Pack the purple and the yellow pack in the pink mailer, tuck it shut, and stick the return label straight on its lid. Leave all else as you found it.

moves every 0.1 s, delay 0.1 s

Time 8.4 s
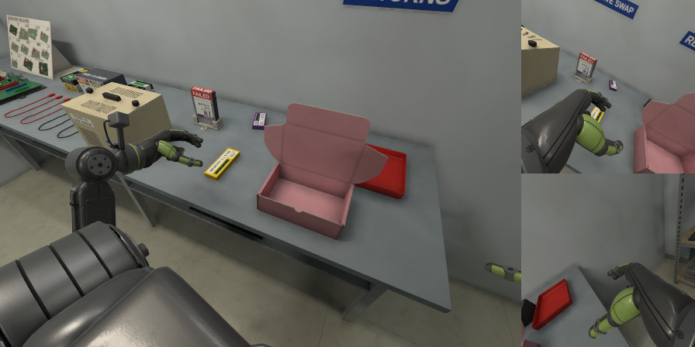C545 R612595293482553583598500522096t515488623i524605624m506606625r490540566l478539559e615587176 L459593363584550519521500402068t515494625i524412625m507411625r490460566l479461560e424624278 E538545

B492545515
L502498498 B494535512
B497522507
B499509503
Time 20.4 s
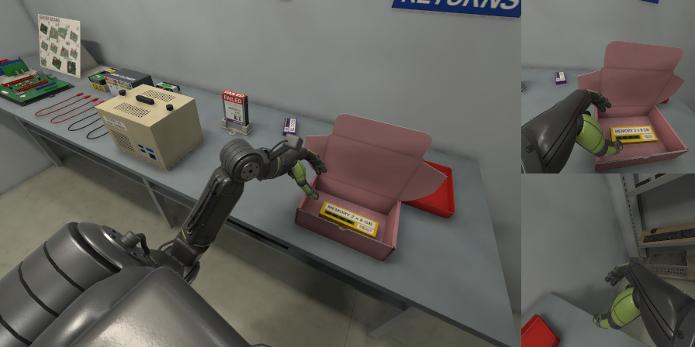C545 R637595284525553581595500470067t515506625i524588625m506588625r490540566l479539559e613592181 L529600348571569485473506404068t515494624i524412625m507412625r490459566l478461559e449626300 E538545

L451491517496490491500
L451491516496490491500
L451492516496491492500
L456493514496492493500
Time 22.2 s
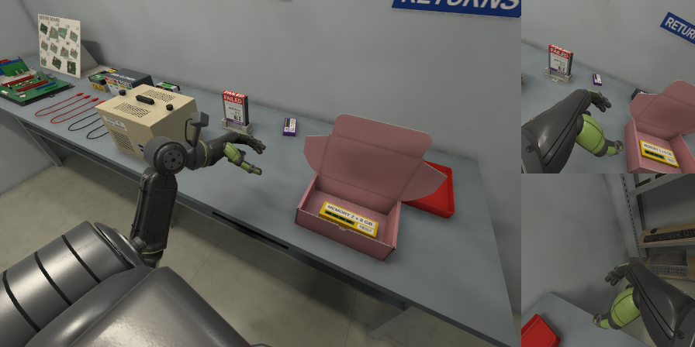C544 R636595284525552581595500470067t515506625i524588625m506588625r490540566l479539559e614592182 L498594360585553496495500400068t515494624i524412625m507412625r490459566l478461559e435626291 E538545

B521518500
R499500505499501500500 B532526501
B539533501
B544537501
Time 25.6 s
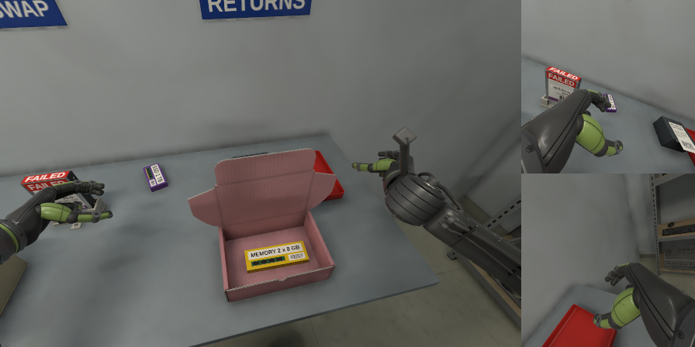C544 R569595360467553578592500539067t515506625i524588625m506588625r490540566l479539559e618593268 L415595327567553552562500421068t515494624i524411625m507412625r490459566l478461559e412627234 E497544

L501470500497490501500
L503460504495485502500
L504456510494481502500
L505463524493478502500
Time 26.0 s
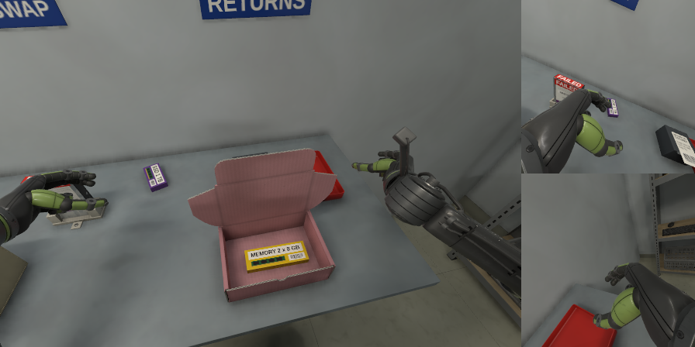C544 R569595360467553578592500539067t515506625i524588625m506588625r490540566l479539559e618593268 L416579329553558561577497436068t515494624i524411625m507412625r490459566l478461559e402619249 E497544

L506475538493476502500e488463567
L506486546494477503500
L508494549495480503500
L508498550495481503500
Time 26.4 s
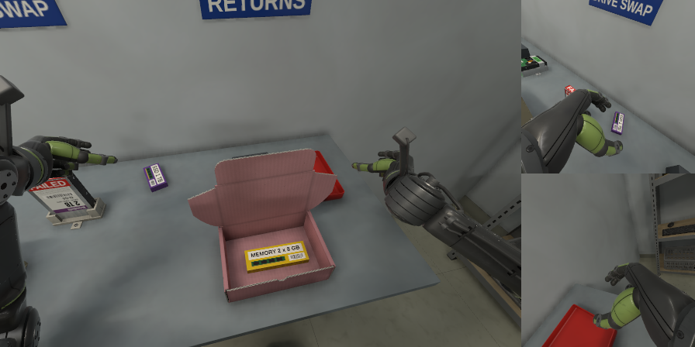C544 R569595360467553578592500539067t515506625i524588625m506588625r490540566l479539559e618593267 L417573345531565569593495463068t515495624i524411625m507412625r490459566l478461559e401604275 E497544

L508502549495481502500
L507511547494478502500
L507521543494476503500e541491531
L507533531494477503500e544503520
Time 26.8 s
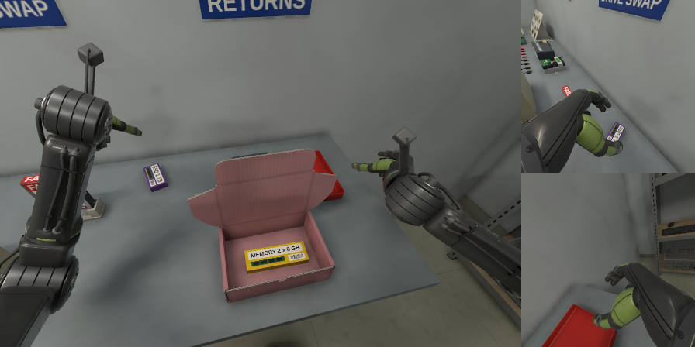C544 R569595359467553578592500539067t515506625i524588625m506588625r490540566l479539559e618592267 L419576367507572569600496494068t515495624i524411625m507412625r490459566l478461559e415597292 E497544

L506544518494478503500e541510510
L504550508494479502500e534514502
L502551502495481502500e528512499
L501551500495482502500
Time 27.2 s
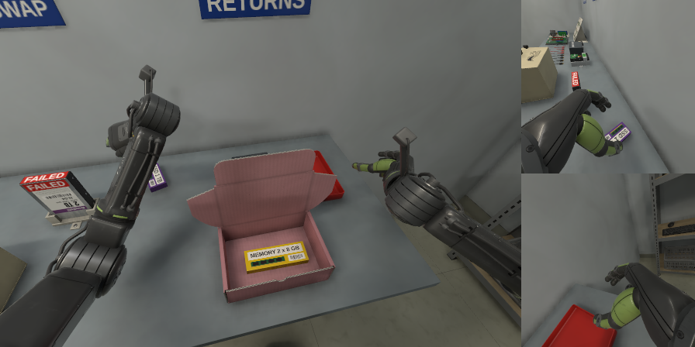C544 R569595359467553578592500539067t515506625i524588625m506588625r490540566l479539559e618592267 L420595374482578560596501527068t515495624i524411625m507412625r490459566l478461559e429602294 E497544

L501549500495483502500
L501542500495485501500
L500530500497489501500
L500515499499494500500
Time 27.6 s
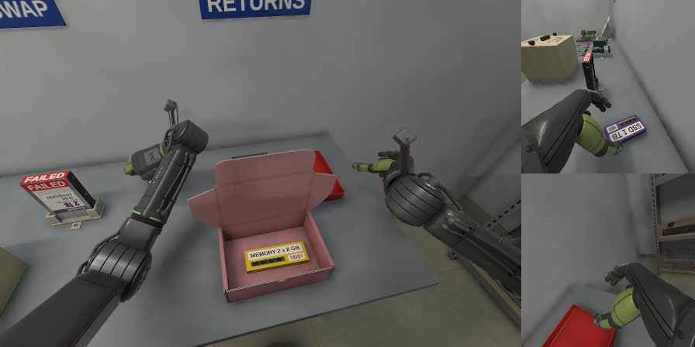C544 R569595359467553578592500539067t515506625i524588625m506588625r490540566l479539559e618592267 L420615374467581548587507549068t515495624i524411625m507412625r490459566l478461559e438603295 E497544

L499505498
hold
hold
L494508504500499500500
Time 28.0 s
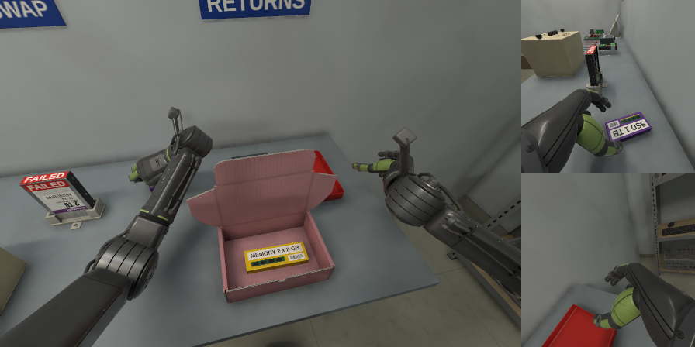C544 R569595359467553578592500539067t515506625i524588625m506588625r490540566l479539559e618592267 L420618374465582546585507552068t515495624i524411625m507412625r490459566l478461559e439603295 E497544

L490517509500498500500
L489519511500498500500
L489517511
L490515510
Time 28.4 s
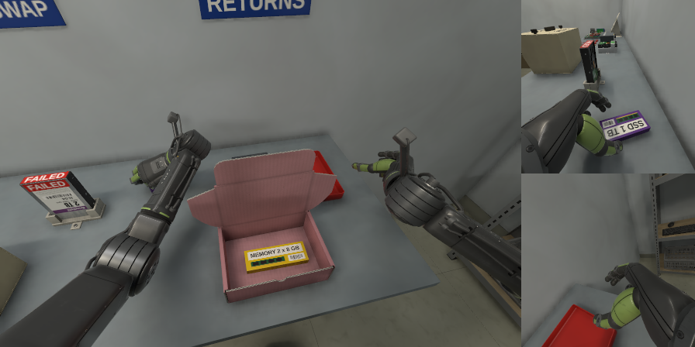C544 R569595359467553578592500539067t515506625i524588625m506588625r490540566l479539559e618592267 L417625378464582545584507554068t515495624i524411625m507412625r490459566l478461559e440600297 E497544

L492513509500500499500
L492511509
L493511509
L495506505
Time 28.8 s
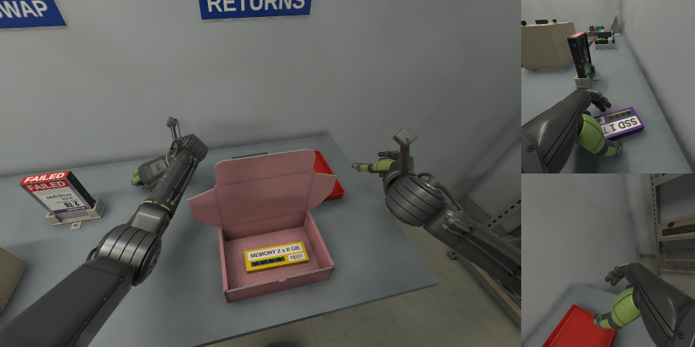C544 R569595359467553578592500539067t515506625i524588625m506588625r490540566l479539559e618592267 L413631383464582545584507554068t515495624i524411625m507412625r490459566l478461559e441596300 E497544

L498502500500500500500
hold
Lt499493500i500506500m500506500
Lt499487500i500512500m500512500
